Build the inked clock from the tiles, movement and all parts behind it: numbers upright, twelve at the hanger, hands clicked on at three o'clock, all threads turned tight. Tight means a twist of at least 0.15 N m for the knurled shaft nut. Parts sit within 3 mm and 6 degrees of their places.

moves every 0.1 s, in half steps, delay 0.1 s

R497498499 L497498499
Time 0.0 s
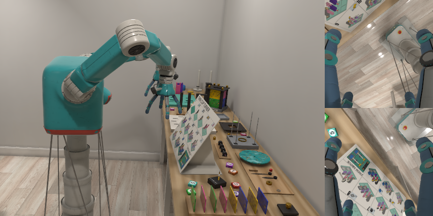C516 R508596563499600500481500598126t500427623i572500623m500572623r428500623e476516504 L502594632499600499520500402126t500573623i573500623m500427623r427500623e471548696

B500500504
B499500514
L498496501 B498500529
R497496503 B497501544
L497496503 B496502554
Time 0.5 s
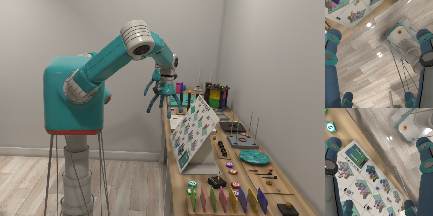C516 R509596570500600500474500597126t500427623i572500623m500572623r428500623e483516508 L499594638499600500527500404126t500573623i573500623m500427623r427500623e463548700

B495504564
B495505572
B495507577
R501498502 L498498501 B495510577
R501498502 B495512576
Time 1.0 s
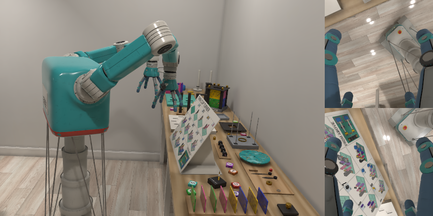C516 R512596591500600500454500589126t500427623i572500623m500572623r428500623e498516523 L488594656500600499547500412126t500573623i573500623m500427623r427500623e442548707

L500498500 B496514573
B498516567
B499518555
B500520538
B501521522
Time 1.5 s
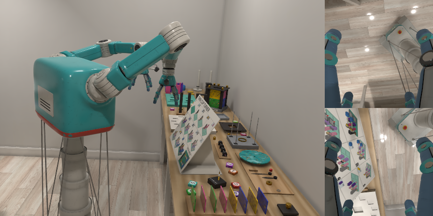C516 R511596614500600499435500576126t500427623i572500623m500572623r428500623e514516547 L472594671500600499566499425126t500573623i573500623m500427623r427500623e413548711

R499496496 L499496496
R499496496 L499496496
R496496495
hold
L500498500
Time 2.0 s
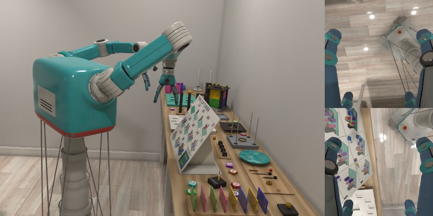C516 R511596615500600500434500575126t500427623i572500623m500572623r428500623e515516548 L471594672500600499567500426126t500573623i573500623m500427623r427500623e412548711

hold
hold
hold
R504496471500488500500t500507500i493500500m500493500r507500500 B500500500
R512494440500472500500t500512500i488500500m500488500r512500500
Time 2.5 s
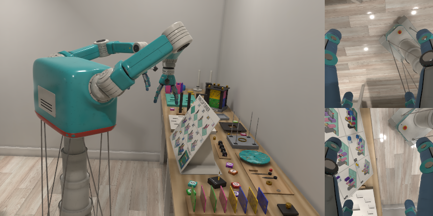C516 R512596613500600499431500573126t500429623i571500623m500571623r429500623e515517545 L472594672500600499567499426126t500573623i573500623m500427623r427500623e412548711

R519490406500456500500t500511500
R530488385500444500500t500509499i490500499m500490499r510500499
R539488379500440500500t500506500i490500500m500489500r511500500 L498498501
R544488377499438498500t500506500i489500500m500489500r511500500
R549488380499436498500t500505500i488500500m500488500r512500500
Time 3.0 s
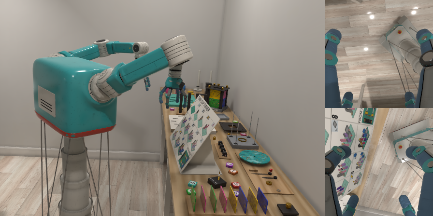C516 R519594587499600500407499537099t500443623i556500623m500555623r445500623e514526520 L472594672500600499567500426126t500573623i573500623m500427623r427500623e412548711

R555488382499434498500t500506500i489500500m500489500r511500500
R562488385500434500500t500507500i489500500m500489500r511500500
R568488390498434501500t500508500i495500500m500495500r505500500
R574486394497434499500t500509500i495500500m500495500r505500500
R580488398499432498500t500509500i496500500m500496500r504500500
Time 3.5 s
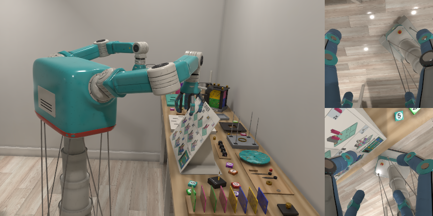C516 R538591554499600500404500472074t500454623i542500623m500542623r458500623e502548492 L472594672500600499567500426126t500573623i573500623m500427623r427500623e412548711

R582506404499434498500t500502500i498500500m500498500r502500500
R580526415499440498500t500511498i479500495m500480495r520500495e492516490
R574556428499448498500t500503500i498500500m500498500r502500500e499506498
R568582441499452498500t500514498i483500496m500483496r517500496
R565596446499456498500t500499501i508500502m500508502r492500502
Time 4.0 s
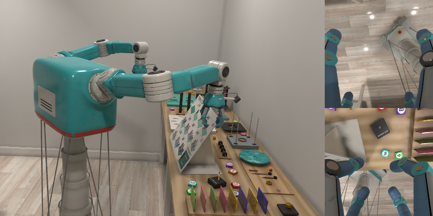C516 R557600533499600500428500430054t500463623i531500622m500531622r469500622e500551489 L472594672500600499567500426126t500573623i573500623m500427623r427500623e412548711

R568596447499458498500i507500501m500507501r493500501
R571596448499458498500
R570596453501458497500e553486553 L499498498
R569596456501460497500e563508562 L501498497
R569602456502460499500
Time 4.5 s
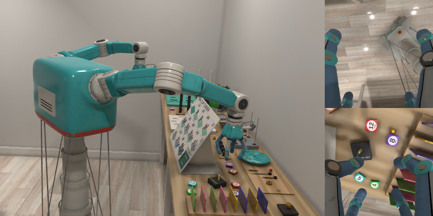C516 R575626520500600500459500409061t500462623i537500623m500537623r463500623e509547498 L471594672500600499567500426126t500573623i573500623m500427623r427500623e412548711

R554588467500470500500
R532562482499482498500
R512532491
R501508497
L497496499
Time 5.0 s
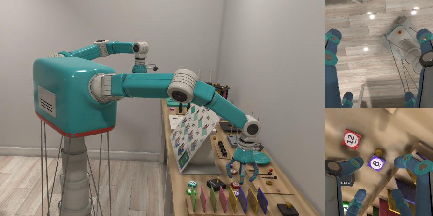C516 R585644513500600500477500403062t500462623i538500623m500538623r462500623e521555511 L472594672500600499567500426126t500573623i573500623m500427623r427500623e412548711

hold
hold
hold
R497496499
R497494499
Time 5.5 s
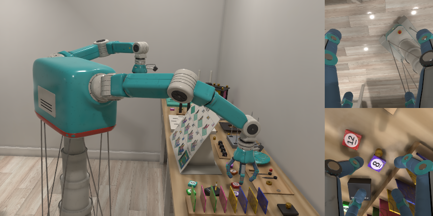C516 R585643514500600500477500403062t500462623i538500623m500538623r462500623e521555511 L472594672500600499567500426126t500573623i573500623m500427623r427500623e412548711

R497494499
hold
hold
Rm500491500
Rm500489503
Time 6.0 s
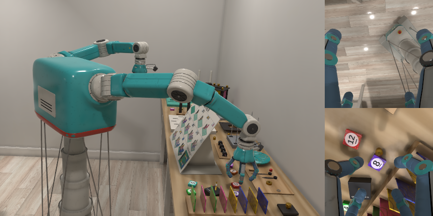C516 R585643514500600500477500403061t500462623i538500623m500537623r462500623e521555511 L472594672500600499567500426126t500573623i573500623m500427623r427500623e412548711

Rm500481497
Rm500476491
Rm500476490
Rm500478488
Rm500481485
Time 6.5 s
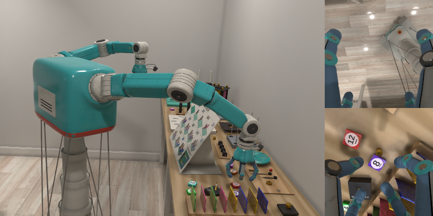C516 R585643514500600500477500403032t500462623i538500623m500507615r462500623e521555511 L472594672500600499567500426126t500573623i573500623m500427623r427500623e412548711

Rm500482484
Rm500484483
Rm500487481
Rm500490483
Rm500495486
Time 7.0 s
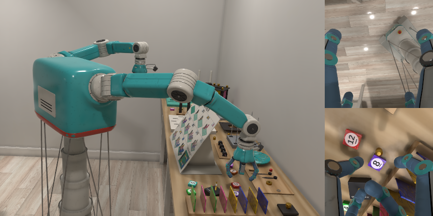C516 R585643514500600500477500403009t500462623i538500623m500485590r462500623e521555511 L472594672500600499567500426126t500573623i573500623m500427623r427500623e412548711

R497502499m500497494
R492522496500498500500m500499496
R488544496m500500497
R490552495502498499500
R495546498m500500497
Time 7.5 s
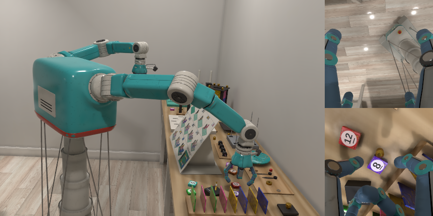C516 R583651513500600500479500402007t500462623i538500623m500482582r462500623e522558512 L472594672500600499567500426126t500573623i573500623m500427623r427500623e412548711

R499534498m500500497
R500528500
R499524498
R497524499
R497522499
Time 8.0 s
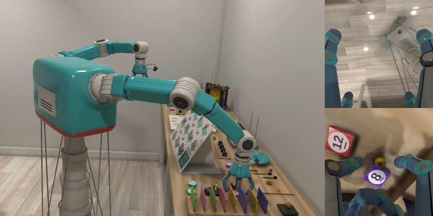C516 R583659513500600500479500402007t500462623i538500623m500482579r462500623e524563514 L472594672500600499567500426126t500573623i573500623m500427623r427500623e412548711

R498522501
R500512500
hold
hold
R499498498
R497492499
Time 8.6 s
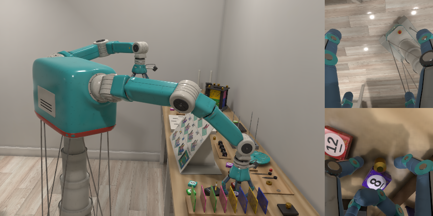C516 R583662513500600501479501402007t500462623i537500623m500482579r462500622e525565515 L471594672500600499567499426126t500573623i573500623m500427623r427500623e412548711

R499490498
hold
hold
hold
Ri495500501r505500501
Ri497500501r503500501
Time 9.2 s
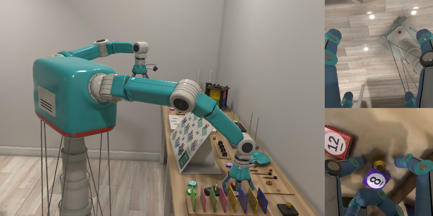C516 R583661513500600500479500402007t500462623i538500623m500482579r462500623e524564514 L472594672500600499567500426126t500573623i573500623m500427623r427500623e412548711

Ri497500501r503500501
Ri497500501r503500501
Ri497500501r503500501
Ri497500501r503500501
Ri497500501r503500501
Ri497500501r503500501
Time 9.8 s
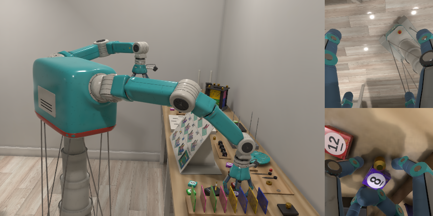C516 R583661513500600500479500402007t500462623i533500625m500482579r467500625e524564514 L472594672500600499567500426126t500573623i573500623m500427623r427500623e412548711

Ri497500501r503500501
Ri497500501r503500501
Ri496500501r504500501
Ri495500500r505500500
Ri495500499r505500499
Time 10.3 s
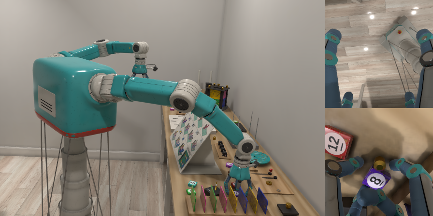C516 R583661513500600500479500402007t500462623i529500627m500482579r471500626e524564514 L472594672500600499567500426126t500573623i573500623m500427623r427500623e412548711

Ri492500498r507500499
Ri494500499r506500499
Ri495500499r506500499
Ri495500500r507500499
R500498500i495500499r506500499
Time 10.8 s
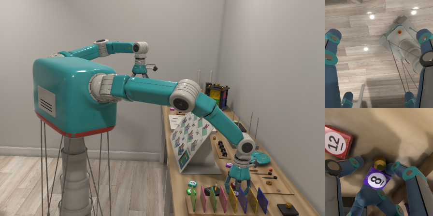C516 R583661513500600500479500402007t500462623i521500625m500482579r476500626e524564514 L472594672500600499567500426126t500573623i573500623m500427623r427500623e412548711

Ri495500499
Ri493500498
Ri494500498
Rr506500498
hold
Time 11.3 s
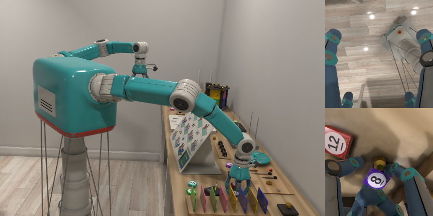C516 R583661513500600500479500402007t500462623i519500625m500482579r476500627e524564514 L472594672500600499567500426126t500573623i573500623m500427623r427500623e412548711

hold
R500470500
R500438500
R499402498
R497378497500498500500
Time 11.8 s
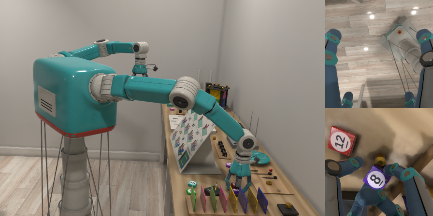C516 R583653513500600500479501402007t500462623i519500625m500482579r476500626e522557510 L472594672500600499567500426126t500573623i573500623m500427623r427500623e412548711

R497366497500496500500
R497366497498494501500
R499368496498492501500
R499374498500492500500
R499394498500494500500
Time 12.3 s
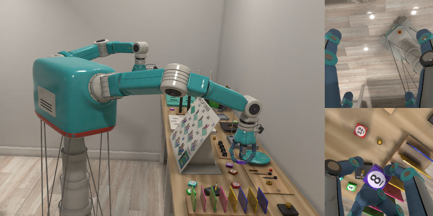C516 R583621513500600500483500401007t500462623i519500625m500482579r476500626e514548503 L472594672500600499567500426126t500573623i573500623m500427623r427500623e412548711

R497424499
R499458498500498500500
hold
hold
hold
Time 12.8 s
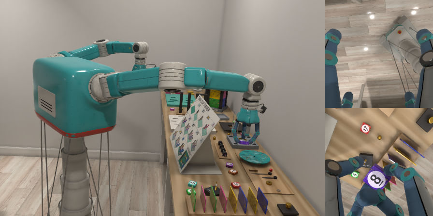C516 R583604513500600500486500401007t500462623i519500625m500482579r476500626e511546501 L472594672500600499567500426126t500573623i573500623m500427623r427500623e412548711

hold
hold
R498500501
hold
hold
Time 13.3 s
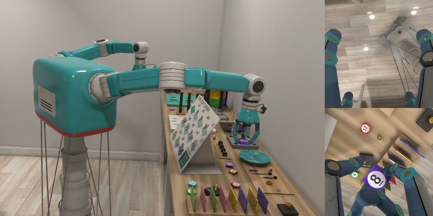C516 R583605513500600500486500401007t500462623i519500625m500482579r476500626e512546501 L472594672500600499567500426126t500573623i573500623m500427623r427500623e412548711

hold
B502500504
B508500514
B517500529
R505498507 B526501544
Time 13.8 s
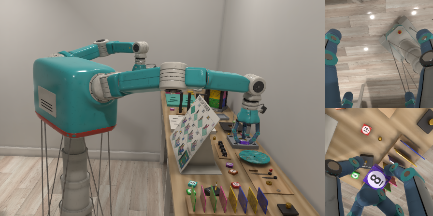C516 R585605515501600500487501401007t500462623i519500625m500482579r476500626e514546503 L472593673500600499568500427126t500573623i573500623m500427623r427500623e412548712

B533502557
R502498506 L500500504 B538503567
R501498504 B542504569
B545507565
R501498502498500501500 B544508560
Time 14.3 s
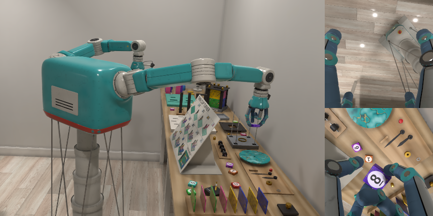C516 R614605580500600500513500401007t500462623i519500625m500482579r476500626e552546557 L464594704500600499584500446126t500573623i573500623m500427623r427500623e394548727

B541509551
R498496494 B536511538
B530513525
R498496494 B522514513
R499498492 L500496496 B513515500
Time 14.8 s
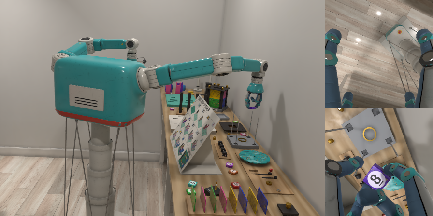C516 R627605641500600499535500406007t500462623i519500625m500482579r476500626e570546597 L453594729500600499594500466126t500573623i573500623m500427623r427500623e382548735

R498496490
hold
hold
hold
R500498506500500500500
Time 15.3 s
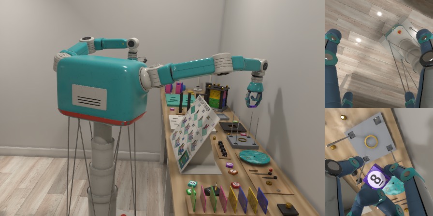C516 R628605644500600500535500406007t500462623i519500625m500482579r476500626e571546601 L455594731500600499594500466126t500573623i573500623m500427623r427500623e384548738

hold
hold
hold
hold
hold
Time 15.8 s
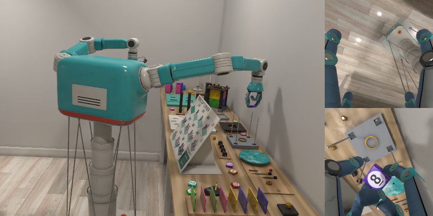C516 R628605644500600500534500406007t500462623i519500625m500482579r476500626e571546600 L455594732500600499594500466126t500573623i573500623m500427623r427500623e384548738

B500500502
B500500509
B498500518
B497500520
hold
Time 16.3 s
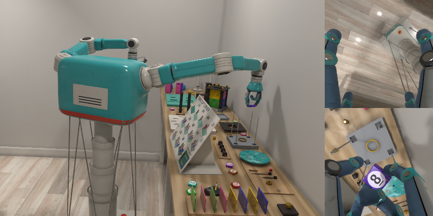C516 R629605650500600500537500407007t500462623i519500625m500482579r476500626e572546605 L453594734500600499595500469126t500573623i573500623m500427623r427500623e381548737

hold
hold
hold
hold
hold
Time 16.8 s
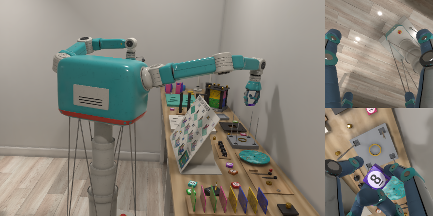C516 R628605652500600500538500408007t500462623i519500625m500482579r476500626e572546606 L452594733500600499595500470126t500573623i573500623m500427623r427500623e380548737

hold
hold
R482488515500512500500 L479498495500502500500 B500500500
R461480533500524500500 L456500491500504500500
R434480558500540500500 L431502487500504500500
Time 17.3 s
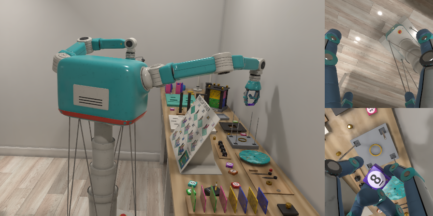C516 R626604655500600500532500405007t500462623i519500625m500482579r476500626e572545606 L449594733500600499595500469126t500573623i573500623m500427623r427500623e376549737

R415484576500552500500 L417502484500506500500
R409498582500558500500 L426500485500506500500
R410514584501560502500 L447502490500504500500
R411532584501560502500 L475500494
R413544581501558502500 L492498496
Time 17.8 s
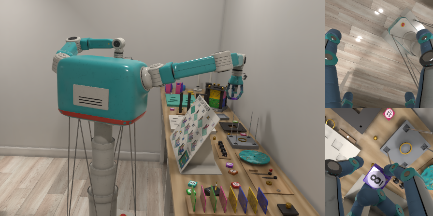C516 R606603673500600500490500401007t500462623i519500625m500482579r476500626e573544609 L432595730501600500594499465126t500573623i573500623m500427623r427500623e362549738

R414548579501556502500e501492559
R414548579501558502500
R414544579500558500500
R414548579500556500500
R416548578500556500500
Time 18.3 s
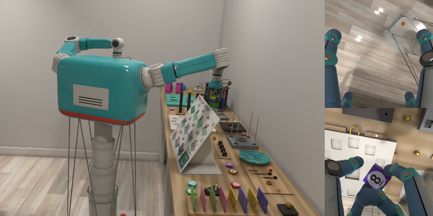C516 R581618698500600500437500422007t500462623i519500625m500482579r476500626e572544631 L431595729500600500594500465126t500573623i573500623m500427623r427500623e361549738

R414548579501558502500
R414546579501558502500
R414546580500556500500
R414546580500556500500e456516599
R414546579502556499500
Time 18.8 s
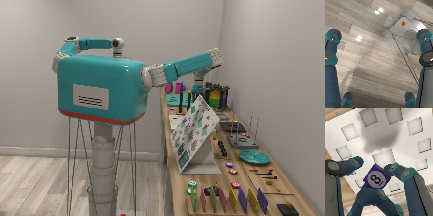C516 R560630718500600499409500459007t500462623i519500625m500482579r476500626e567547652 L431595729500600500594500465126t500573623i573500623m500427623r427500623e361549738

R414544579502556499500
R420546572501554502500
R440544556501542502500
R462538535500526500500
R482520515502512499500
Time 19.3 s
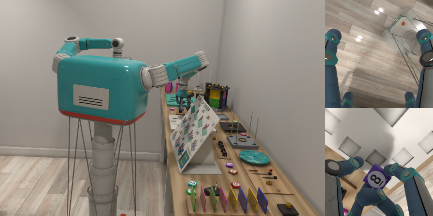C516 R539644738500600499400500506007t500462623i519500625m500482579r476500626e552555675 L431595729500600500594500465126t500573623i573500623m500427623r427500623e361549738

hold
hold
hold
hold
hold
